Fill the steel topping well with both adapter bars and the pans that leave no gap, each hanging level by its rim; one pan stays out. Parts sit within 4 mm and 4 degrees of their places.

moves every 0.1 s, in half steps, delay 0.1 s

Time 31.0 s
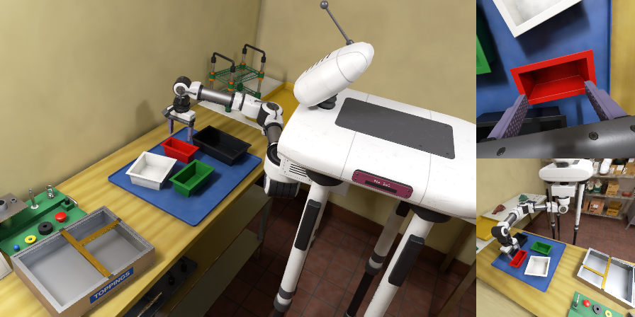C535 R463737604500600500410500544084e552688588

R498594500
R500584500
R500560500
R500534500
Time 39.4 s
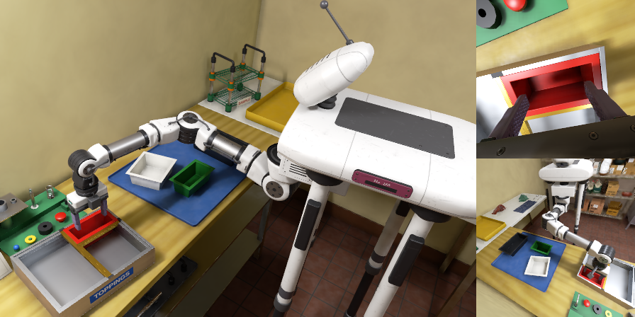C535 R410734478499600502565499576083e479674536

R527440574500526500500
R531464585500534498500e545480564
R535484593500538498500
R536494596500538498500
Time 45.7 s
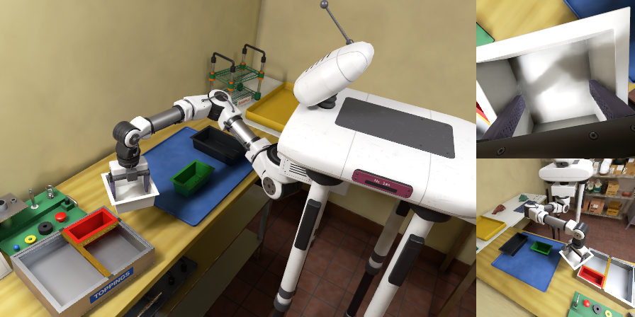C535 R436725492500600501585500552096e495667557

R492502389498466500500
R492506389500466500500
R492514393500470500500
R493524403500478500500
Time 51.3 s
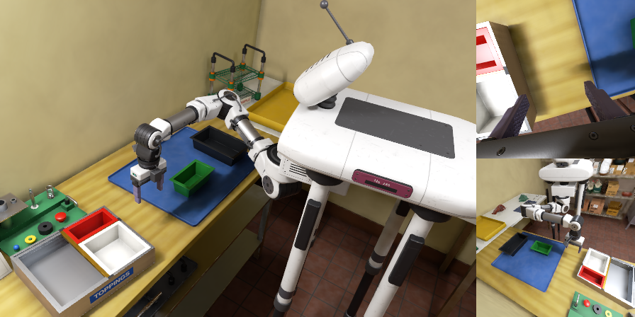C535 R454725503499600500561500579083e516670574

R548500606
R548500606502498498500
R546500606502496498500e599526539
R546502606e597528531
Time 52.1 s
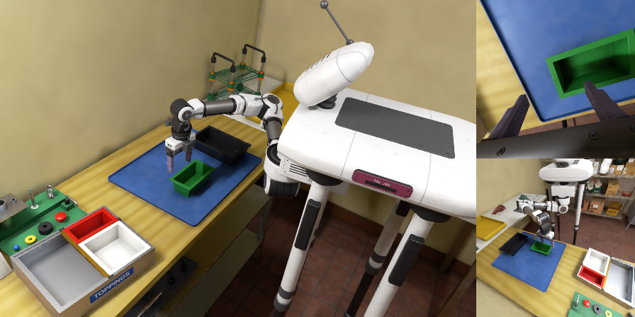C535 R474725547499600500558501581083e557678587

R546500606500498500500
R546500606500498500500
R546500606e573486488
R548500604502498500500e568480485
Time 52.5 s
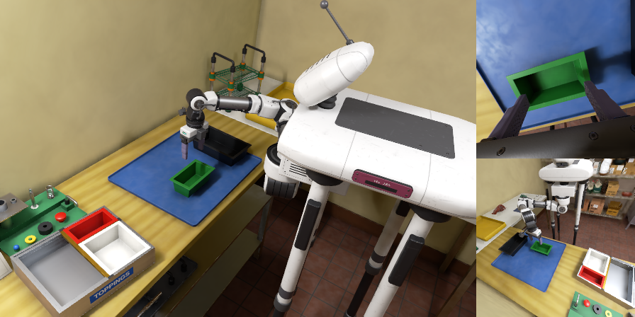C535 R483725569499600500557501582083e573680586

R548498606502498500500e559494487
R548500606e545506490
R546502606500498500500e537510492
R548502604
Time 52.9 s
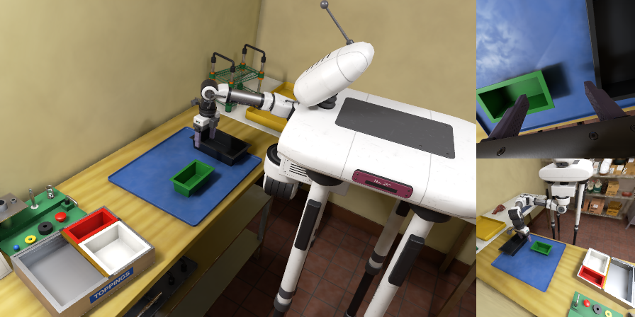C535 R493725591500600500556500583083e584680584

R548500604502498500500
R546502604502498500500
R545506599
R536512576
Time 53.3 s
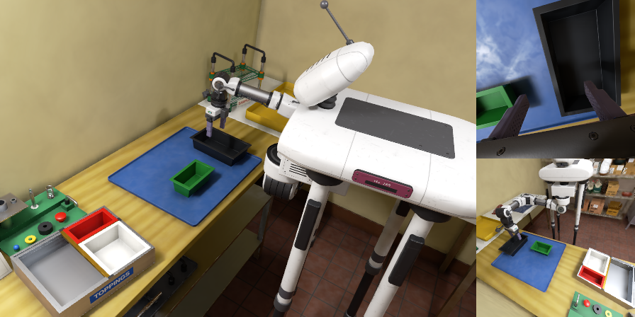C535 R503725613499600500555501584083e587682583

R524514552
R510510526
hold
hold
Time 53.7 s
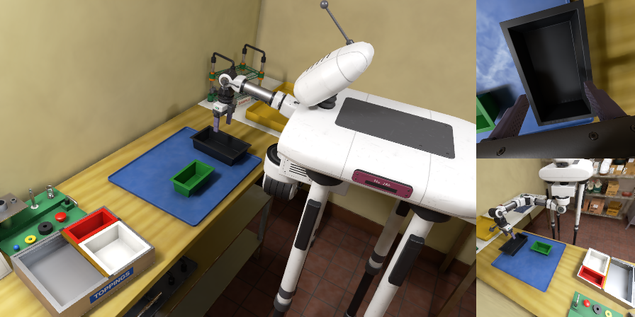C535 R507727622500600500555500584083e588683583

hold
hold
R500518498
R502542498
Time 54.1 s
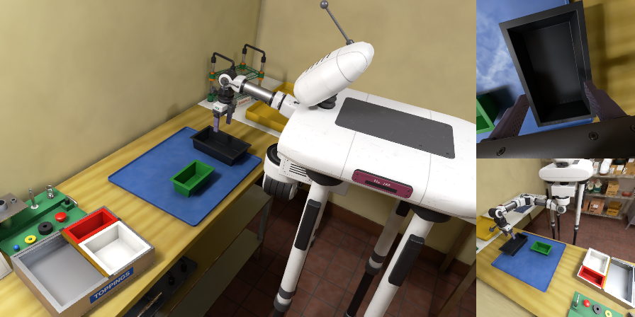C535 R507727622500600500555500584083e588683583

R502568498
R502582498
R502588498
R500584498
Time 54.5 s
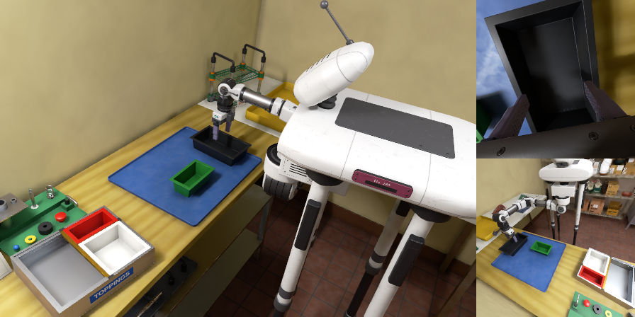C535 R507742621500600500555500584083e589691583

R500566498
R500546500
R500526502
R500514500500500500518
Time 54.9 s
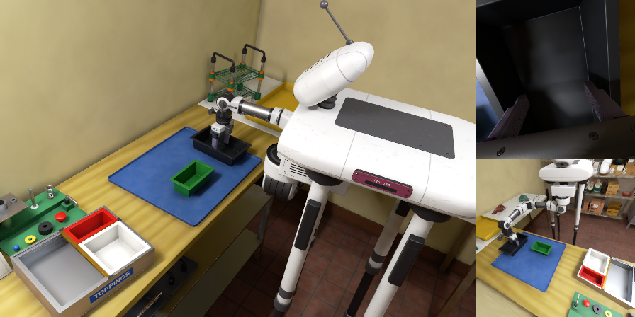C535 R507754621500600500554500584083e590696583

R500506500
R500504500
hold
hold
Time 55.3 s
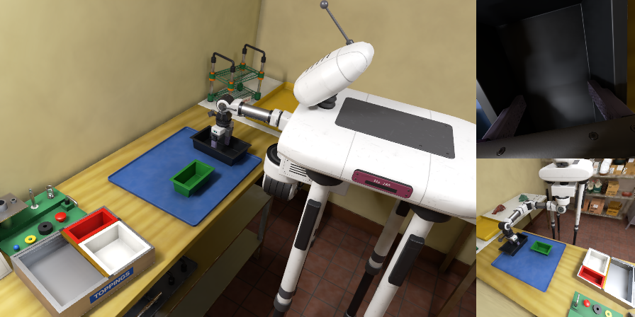C535 R507756621500600500554500584096e590696583

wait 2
R500478500
R500452500e500486500
R500418498e496466501
R497400495
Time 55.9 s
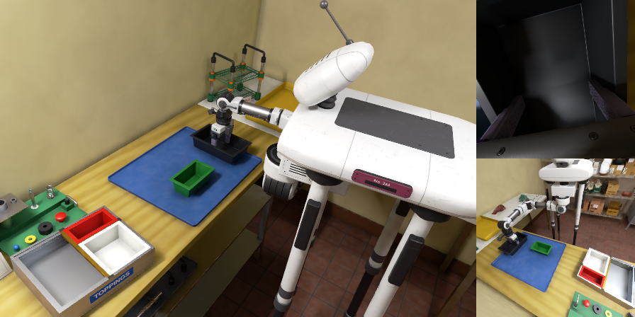C535 R507749621500600500554500584096e590693583

R487392480
R476400458
R462426431
R452454412
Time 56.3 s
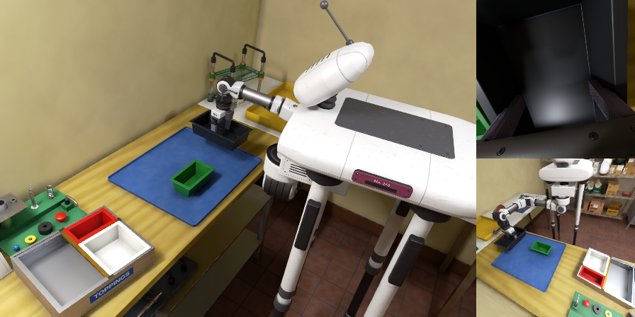C535 R504729616500600500555500584096e587682583

R443480400500502500500
R440494399
R440498397
R440498399498502500500e449494511
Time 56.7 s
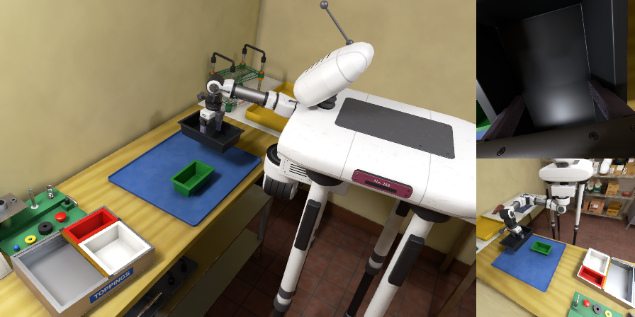C535 R492725595500600501556499583096e581679584

R442498396e441494511
R442500396e439492510
R442500396e434486507
R440500397500502500500e425486504
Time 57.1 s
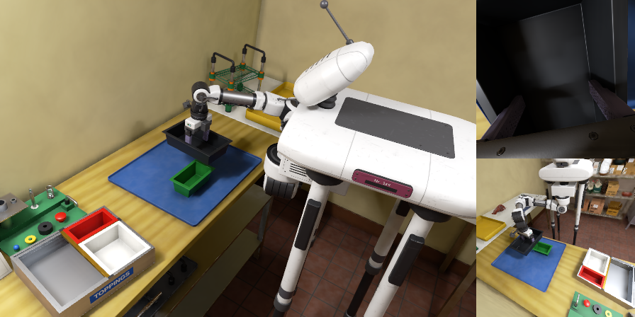C535 R481725574500600500556500583096e568677586

R440500397
R442498398
R442498398498502500500
R442498396
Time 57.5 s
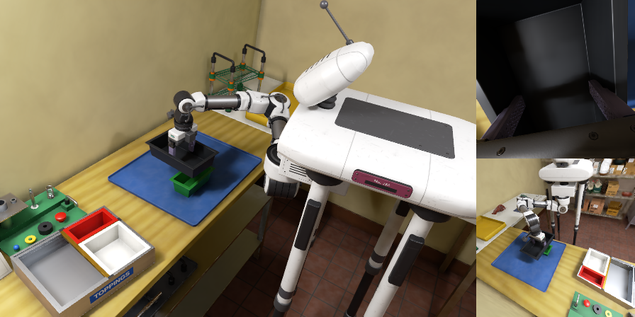C535 R468725552500600501557499582096e550673586

R442498396
R442498396
R442500396500502500500e398492467
R442498398
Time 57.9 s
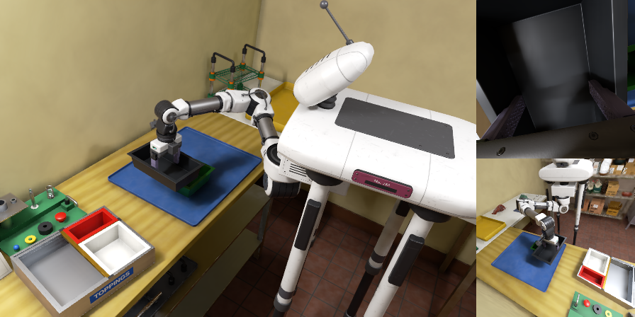C535 R456725531500600500558500581096e529670580

R440498399
R442498396500502500500
R442498396
R442500396498502502500
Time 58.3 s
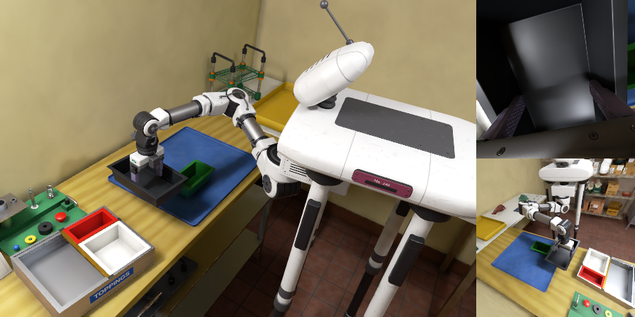C535 R444725510501600501560499580096e509668569

R442498396
R444498398
R442498398500502500500
R442500398e427510412
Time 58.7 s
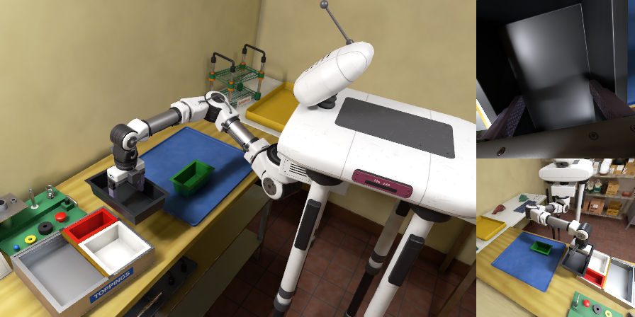C535 R432725488500600500560500580096e492667553

R442500396
R442500398498502500500
R442498398
R442498398
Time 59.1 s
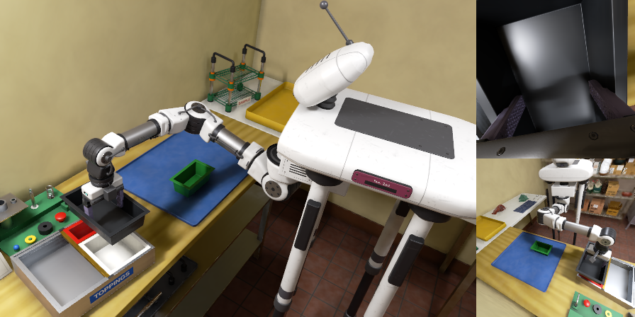C535 R420725467500600500562500579096e479670532

R442500398
R442504398500502500500
R443514402
R447524409
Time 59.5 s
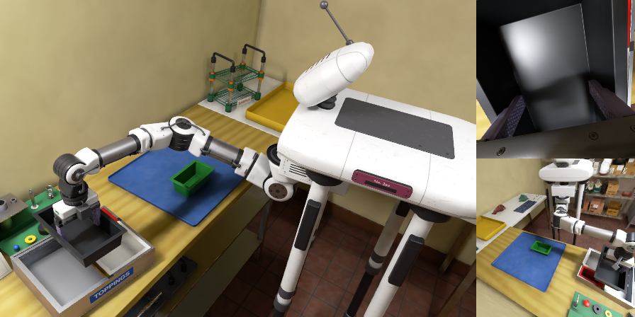C535 R408725445501600500562499578096e471674506

R461532435
R477534462
R489524486
hold
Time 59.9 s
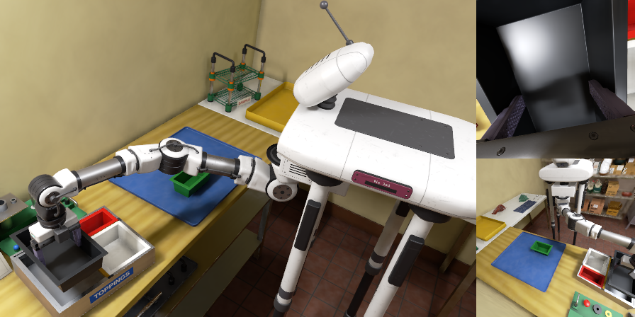C535 R402732433500600500562499578096e470679492

hold
hold
R503526503502500500500
R505556505504502499500
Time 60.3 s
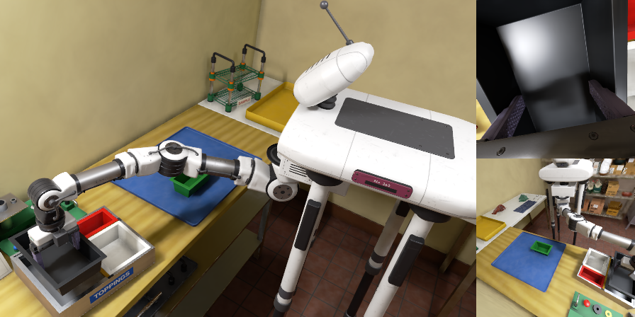C535 R401734433500600501562500578096e470680492

R505574505503502497500
R502570502501500496500
R502556500
R502540500
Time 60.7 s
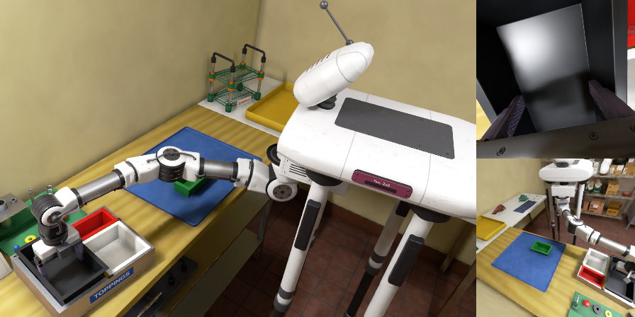C535 R402748434502600502563497578096e469686492

R502524502
R500512500
R494504501
R490502500
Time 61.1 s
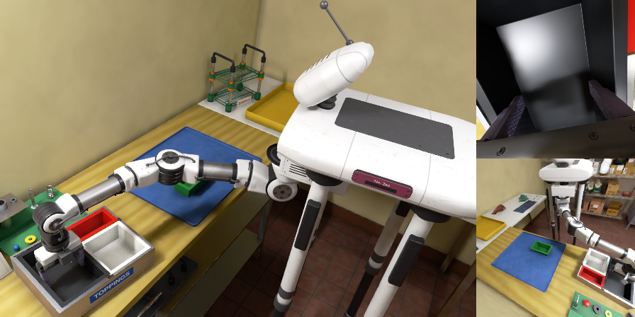C535 R402752434502600502563497578096e469688492

R490502500500500502500
R493504497498500502500
R496506499499500504500
R498506500497500505500
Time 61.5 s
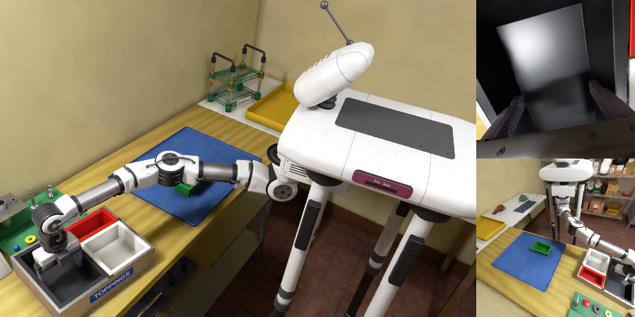C535 R401752433500600502563499578096e469689492

hold
R500504502
hold
hold
hold
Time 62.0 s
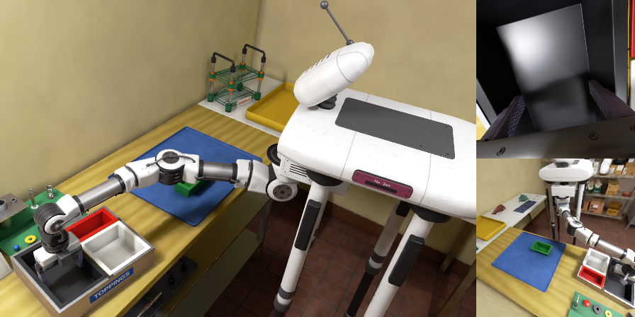C535 R401753433499600501563500578096e468688493

R500502500500500500490
R500500500500500500490
R500500500500500500490
hold
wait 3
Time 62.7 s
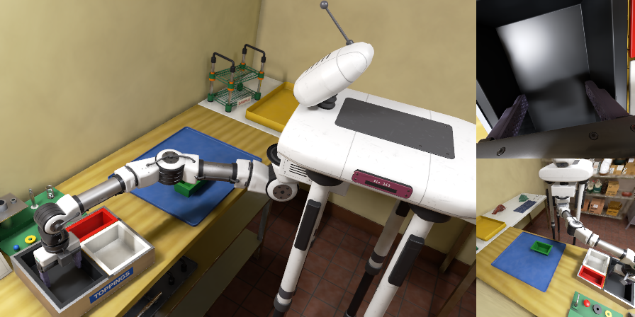C535 R401753433499600501563500578086e468688493

R500500500500500500497
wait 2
R500474500
R500444500500500500527
R502412502
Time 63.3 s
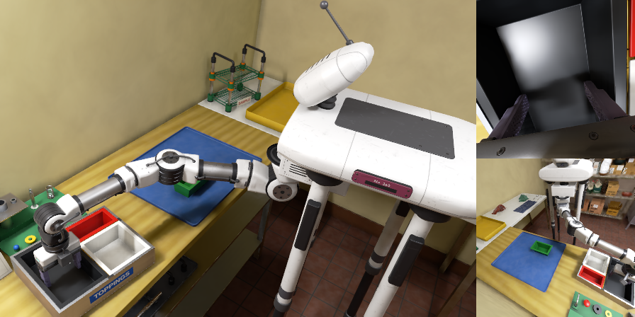C535 R401750433499600501563500578083e469686493

R505398503
R508388510
R514388517498500498500
R520390524
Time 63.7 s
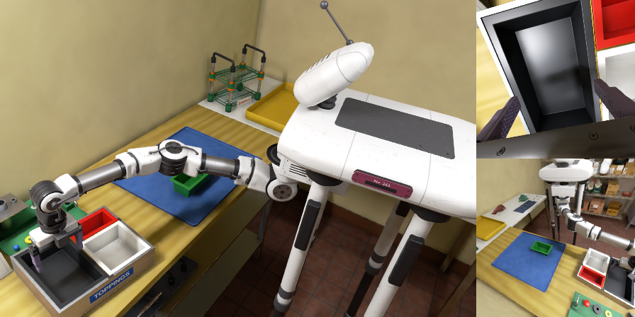C535 R402728435499600501563500578110e470675495

R523398530
R522420524
R517446519
R508474508
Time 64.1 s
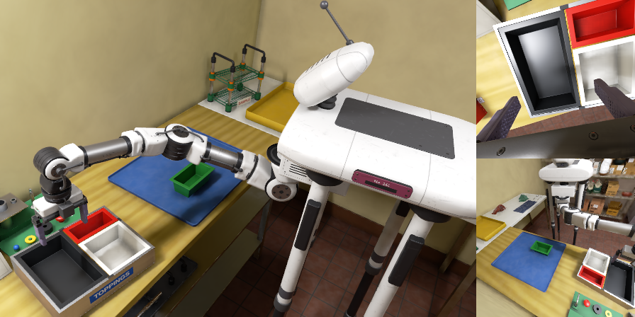C535 R406709440499600500563501578110e473666500

hold
R500500500
hold
hold
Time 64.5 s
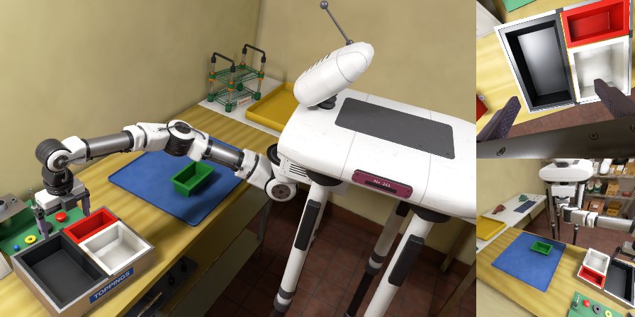C535 R407707441499600500563500578110e473665500

hold
hold
hold
hold
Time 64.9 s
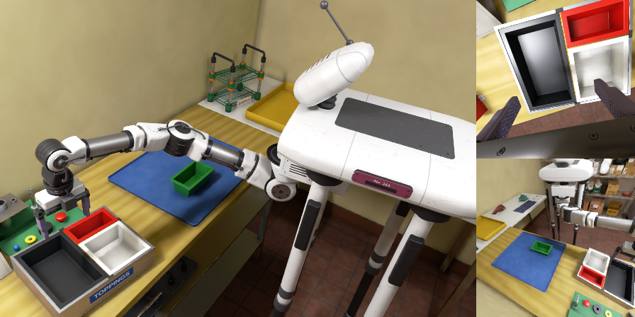C535 R407707441499600500563500578110e473665500

hold
hold
hold
hold
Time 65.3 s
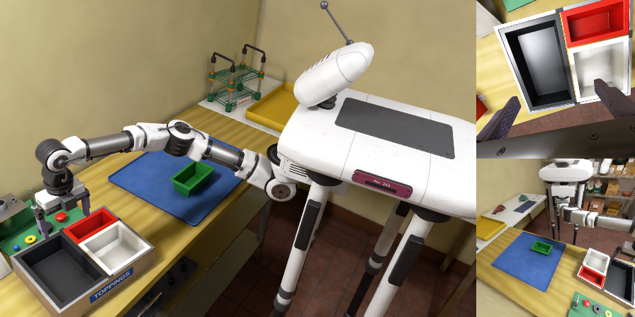C535 R407707441499600500563500578110e473665500

done
